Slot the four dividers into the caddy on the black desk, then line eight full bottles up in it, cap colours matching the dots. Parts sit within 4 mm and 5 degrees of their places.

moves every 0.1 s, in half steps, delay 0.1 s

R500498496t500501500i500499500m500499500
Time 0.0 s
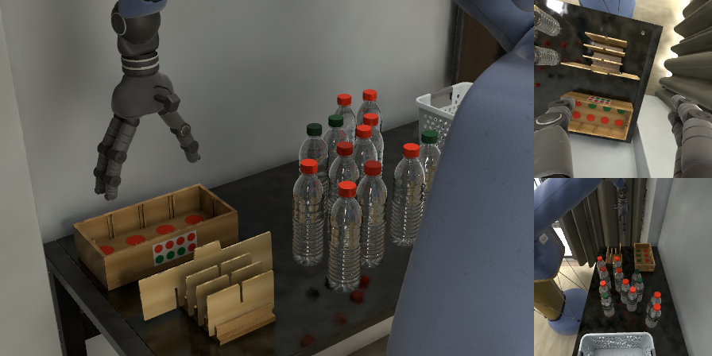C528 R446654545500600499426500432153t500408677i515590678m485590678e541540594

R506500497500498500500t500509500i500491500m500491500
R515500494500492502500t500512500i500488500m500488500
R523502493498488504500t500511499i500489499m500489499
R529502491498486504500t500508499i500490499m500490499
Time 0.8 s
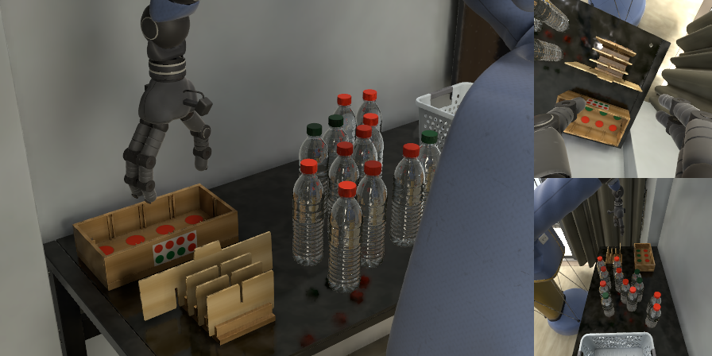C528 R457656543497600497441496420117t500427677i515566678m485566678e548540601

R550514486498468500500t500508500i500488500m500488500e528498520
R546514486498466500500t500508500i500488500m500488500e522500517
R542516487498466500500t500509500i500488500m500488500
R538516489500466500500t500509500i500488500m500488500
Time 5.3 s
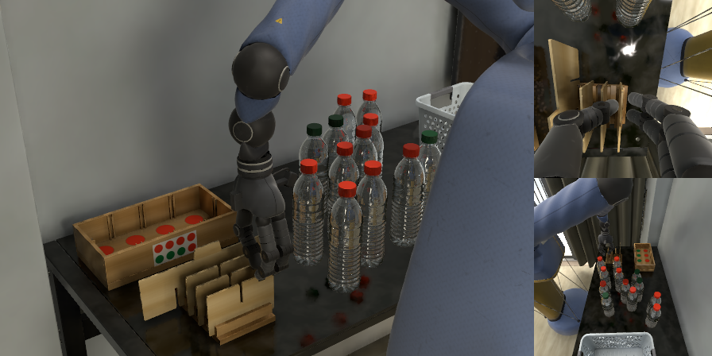C528 R493697534505600494557492418013t500482677i515517678m485517678e549554611

R500514496t500505500i500495500m500495500
Rt500505500i500495500m500495500
R500498498t500502500i500494500m500494500
Rt500510495i500492496m500492496
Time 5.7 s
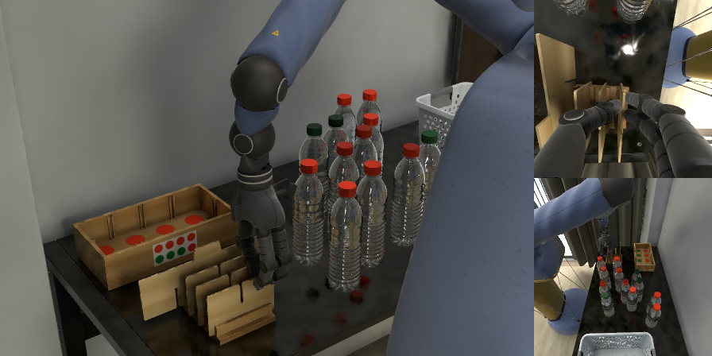C528 R493702534504600494557493418002t500487677i515511679m485511679e547557611

Rt500521489i500484492m500484492
Rt500530482i500478488m500478488
R500488498i500479489m500479489
R500472496i500478489m500478489
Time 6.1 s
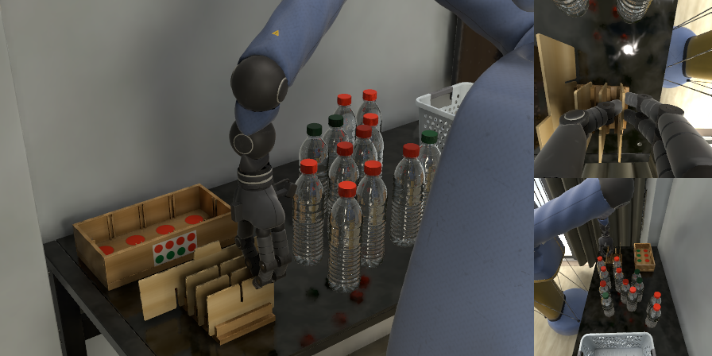C528 R493702535504600494557493418000t500489676i515509678m485509678e548557611

R500462496500502500500t500528484
R502462496502504498500
R503452494502510498500
R503432492500520498500e527458493
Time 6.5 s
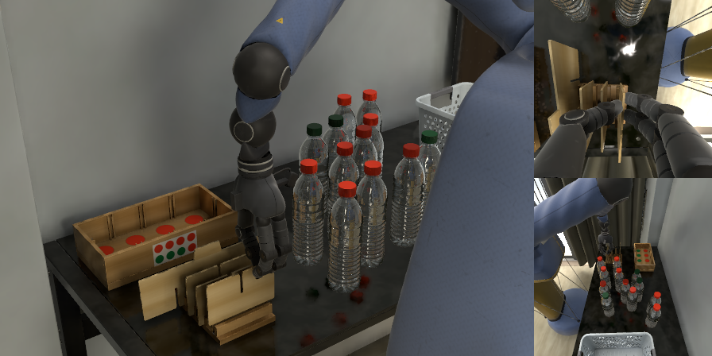C528 R493695534504600495556493417000t500489676i515509678m485509678e550553610

R499416496500530496500e535450492
R490406501502536496500e535452492
R470416514502542496500e527464493
R444432529500548496500e515480496
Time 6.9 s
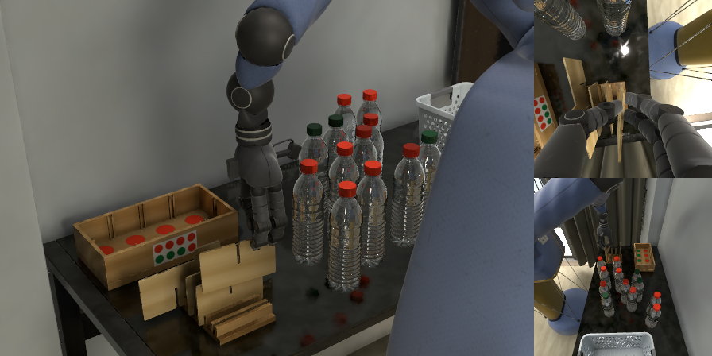C528 R492676535505600495534494406000t500489676i515509678m485509678e558540608

R422454545500552496500e498500498
R407474555500556498500e484516500
R402494561500556500500e473528503
R400508562500556500500e467538504
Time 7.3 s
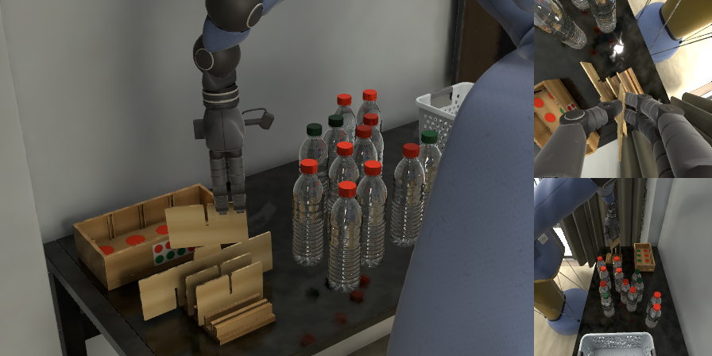C528 R477668544505600493500493400000t500489676i515509678m485509678e557541608

R400518562502556500500e462544501
R402526562502556502500e458550501
R402528562502556502500e456552501
R404532563502556502500e452556496
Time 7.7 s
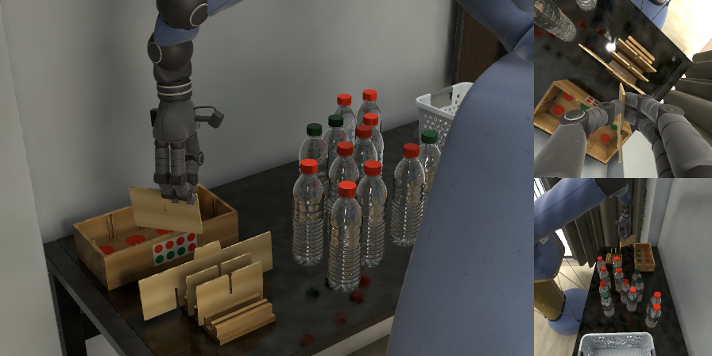C528 R456672558503600491459493409000t500489676i515509678m485509678e549549608

R408534561504554502500e454556494
R417532554504550502500e455554490
R432524544502542502500e463544491
R452518530502530502500
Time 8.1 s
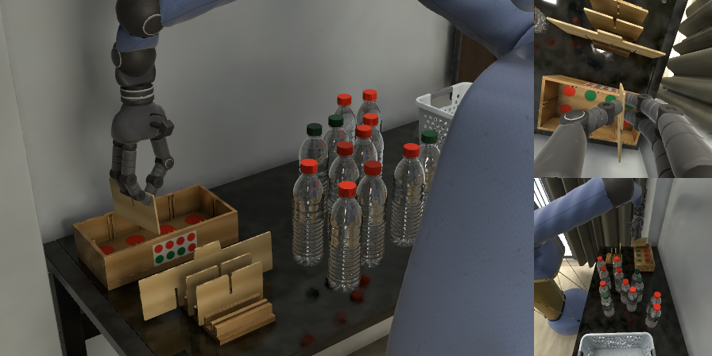C528 R436679571500600491427493432000t500489676i515509678m485509678e539560606

R472508517504516502500
R489504505504506502500
hold
hold
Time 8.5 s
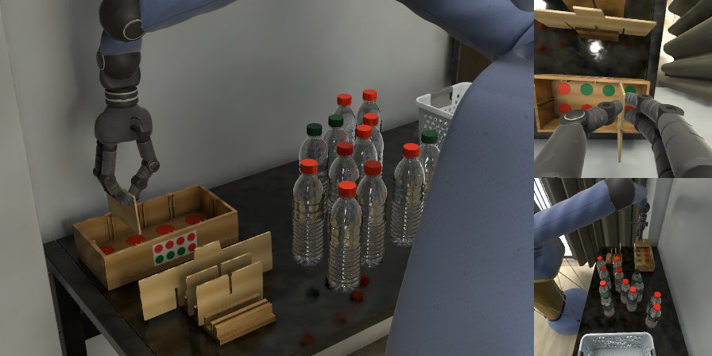C528 R429681576498600492418494444000t500489676i515509678m485509678e535564605

hold
R499508496500500504500
R499518496499500506500
R500518498499500506500
